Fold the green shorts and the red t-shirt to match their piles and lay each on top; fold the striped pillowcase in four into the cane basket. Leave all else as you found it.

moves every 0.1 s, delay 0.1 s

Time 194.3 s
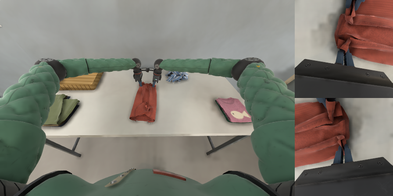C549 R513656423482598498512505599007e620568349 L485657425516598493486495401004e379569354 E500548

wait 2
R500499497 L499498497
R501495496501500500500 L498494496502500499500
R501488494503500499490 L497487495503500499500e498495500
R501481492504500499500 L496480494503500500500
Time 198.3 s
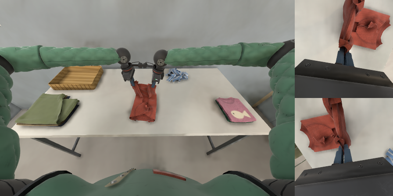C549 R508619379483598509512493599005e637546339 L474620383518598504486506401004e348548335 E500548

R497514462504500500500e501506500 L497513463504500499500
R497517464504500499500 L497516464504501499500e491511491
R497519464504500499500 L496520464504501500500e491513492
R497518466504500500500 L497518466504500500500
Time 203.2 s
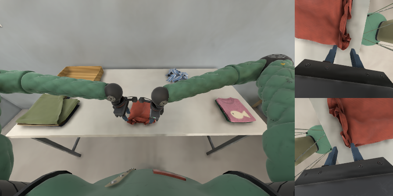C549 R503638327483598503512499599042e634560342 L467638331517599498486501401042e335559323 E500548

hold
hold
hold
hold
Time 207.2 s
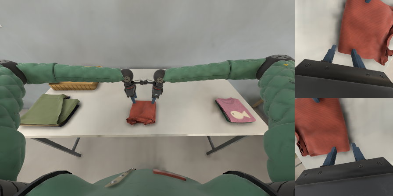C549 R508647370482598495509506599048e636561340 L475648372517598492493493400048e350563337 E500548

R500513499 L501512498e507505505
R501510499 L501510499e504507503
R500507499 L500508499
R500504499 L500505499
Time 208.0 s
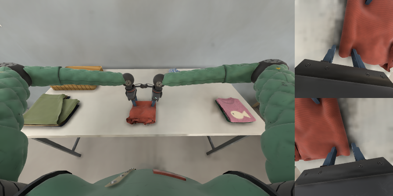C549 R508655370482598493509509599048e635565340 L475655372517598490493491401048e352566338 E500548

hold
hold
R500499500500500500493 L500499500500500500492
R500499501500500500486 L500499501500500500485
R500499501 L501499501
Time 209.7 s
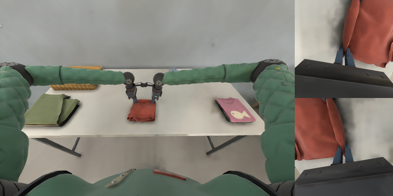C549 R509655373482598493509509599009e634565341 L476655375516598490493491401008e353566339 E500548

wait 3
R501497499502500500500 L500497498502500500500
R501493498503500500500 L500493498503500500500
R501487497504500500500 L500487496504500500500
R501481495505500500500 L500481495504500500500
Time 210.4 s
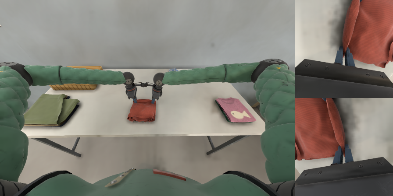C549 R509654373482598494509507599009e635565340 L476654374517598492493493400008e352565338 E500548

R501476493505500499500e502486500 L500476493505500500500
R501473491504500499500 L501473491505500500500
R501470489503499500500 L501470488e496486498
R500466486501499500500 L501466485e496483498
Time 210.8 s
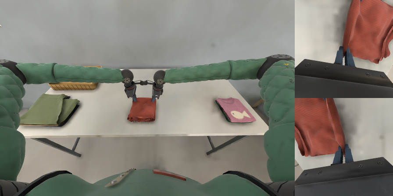C549 R509645370483598501509501600009e637559340 L476645372517599498493500400008e349561336 E500548

R500463484500499500500 L501463484500499500500
R500462485500499500500 L500462484
R501460490500498500500e501482498 L500460489499499500500
R501459497e500479499 L501459496
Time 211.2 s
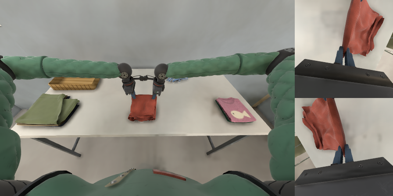C549 R509630365482598502507499600009e639552338 L476631366517599499494500400008e347553334 E500548

R501456505e500480499 L501456505500499500500
R502456512500499500500e499480499 L502455511500499500500
R503455518 L503455517
R503456521500499500500 L504457520500499500500
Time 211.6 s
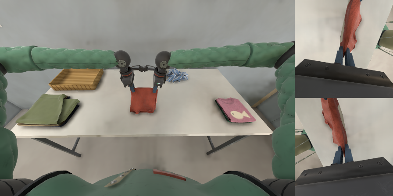C549 R509614367483598501505499600009e640543337 L476614368517598499495500400008e346545334 E500548

R503463523499499500500 L503463522e510484507
R503468525500498500500 L503467524500499500500
R503472529 L504472528
R504474533 L504475532500499500500
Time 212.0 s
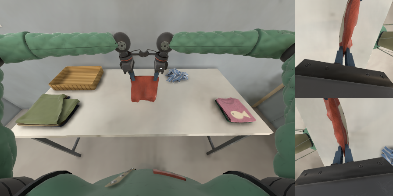C549 R510598376482598501503500600009e640536336 L477598377517598499497500400008e349538335 E500548

R504477537e489494507 L504477536
R504479540500499500500e486495509 L504479539
R503483540e485497510 L504483540
R503488535 L503488536501499501500
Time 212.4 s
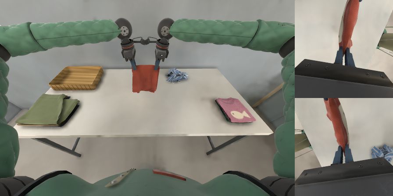C549 R512589392482598500502500600009e636532338 L479589392518598499497499400008e355535339 E500548

R503491528 L502491528e517498512
R502494520501499500500 L502493519e514500510
R501497510 L501496509e508502506
hold
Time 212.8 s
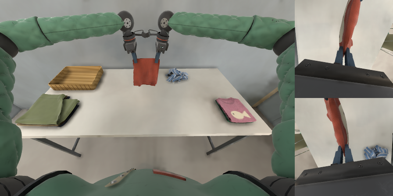C550 R513585404482598500501501600009e632532340 L480585404517599500498500400008e360533342 E500548

hold
R500498498
hold
hold
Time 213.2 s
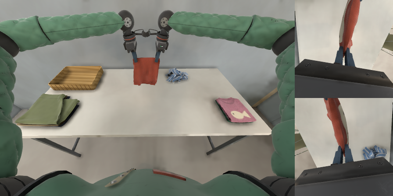C549 R513585405482598500501500600009e632532340 L480585405517599500498500400008e361532343 E500548

hold
L499499499
hold
L500498499
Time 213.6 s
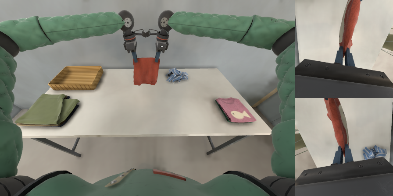C549 R513585405482598500501500600009e632532340 L480585405517599500498500400008e361532343 E500548

hold
hold
hold
hold
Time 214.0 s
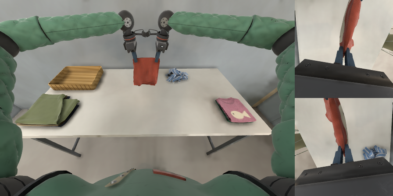C549 R513585405482598500501500600009e632532340 L480585406517599500498500400008e361532343 E500548

hold
B500497500
B499492500
B498486501
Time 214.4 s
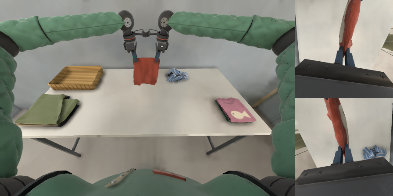C549 R514585405482598500501500600009e633532340 L480585406517599500498500400008e361532343 E500548

L503498498500500500500 B497479501
L503498498 B496474500
B495468500
B494462500
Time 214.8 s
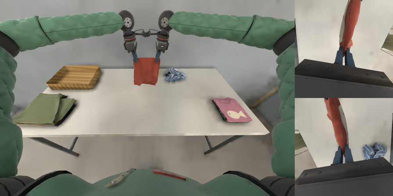C550 R514585405482598500501500600009e633532340 L481585405517599500498500400008e362532343 E500548

B494458500
B493454500
B492449500
B492446500
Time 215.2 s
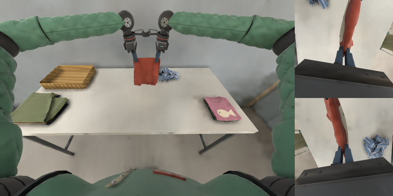C549 R514585405482598500501500600009e633532340 L480585405517599500498500400008e361533343 E500548

B491442500
B491439500
B490436500
B490434500
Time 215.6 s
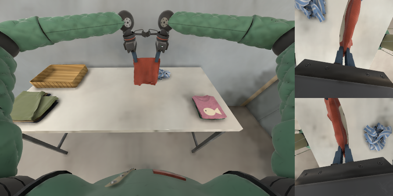C549 R514585405482598500501500600009e636532340 L480585405517599500498500400008e365533342 E500548

B490433500
B490432500
B490431499
B490430500
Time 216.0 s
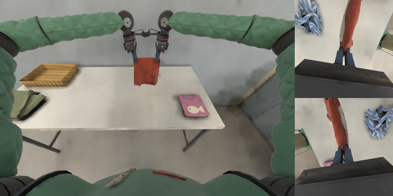C549 R513585405482598500501500600009e632532340 L480585406517599500498500400008e360533343 E500548

B490432500
B490433500
B490435500
B490437500
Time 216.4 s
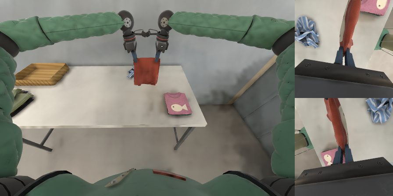C549 R513585405482598500501500600009e632532340 L480585406517599500498500400008e360533343 E500548

B491440500
B491443500
B492447500
B493450500
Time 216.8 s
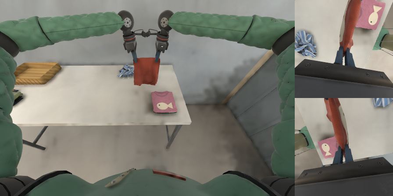C549 R513585405482598500501500600009e632532340 L480585406517599500498500400008e360533343 E500548

B494456500
B494461500
B494466500
B495471500
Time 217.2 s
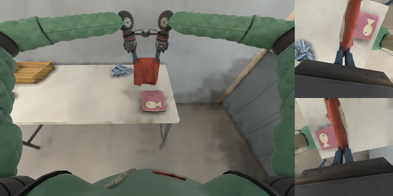C549 R513585405482598500501500600009e631532340 L480585406517599500498500400008e360533343 E500548

B497477500
B498482500
B498488500
hold
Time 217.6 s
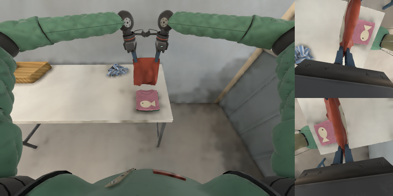C549 R513585405482598500501500600009e631532341 L480585406517599500498500400008e360533343 E500548

hold
hold
hold
hold
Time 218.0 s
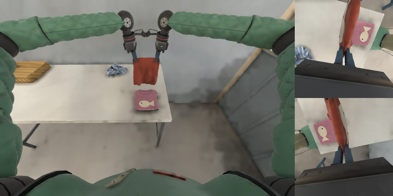C549 R513585405482598500501500600009e632532340 L480585406517599500498500400008e360533343 E500548

hold
hold
hold
E500497
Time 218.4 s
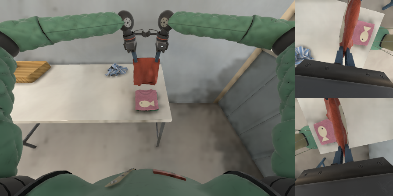C549 R513585405482598500501500600009e632532340 L480585406517599500498500400008e361533343 E500548

E500486
E500475
E500474
hold
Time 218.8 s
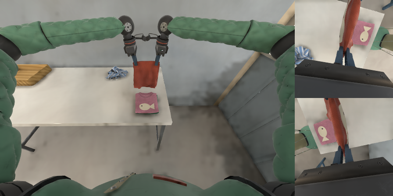C547 R514586405482598500501500600009e632532340 L480586405517599500498500400008e361533342 E500545

hold
hold
hold
hold
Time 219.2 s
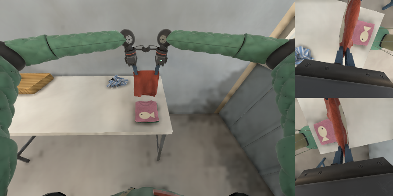C544 R513587404482598500501500600009e632534339 L480587404517599500498500400008e361535342 E500542

hold
R500499500 L500499500
R499499506 L499499505
R498499513 L498499512500499500500
R497501521500499500500 L497501520
R496504526 L496503525500498500500
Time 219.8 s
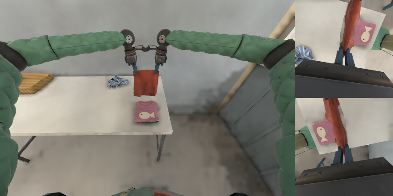C543 R513588410482598500501500600009e629535341 L479588410517599500499500400008e362536343 E500542

R496507525500498500500e480507513 L496506524
R497509520 L497508519501498500500
R498511513501499500500 L498512512e509508507
R499515507502499500500 L499516506502499500500e507510506
